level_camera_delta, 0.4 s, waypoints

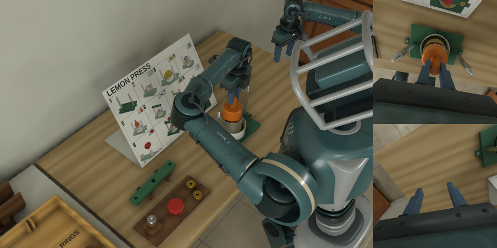R 368 989 1281, 0 100 0, -78 0 -63, 55. L 167 998 1054, 1 100 0, 66 -1 75, 21. Base. Camera 2033, 1 73 68, 100 -1 0

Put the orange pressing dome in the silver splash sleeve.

R500499499 L500535500499500500479 B500500500
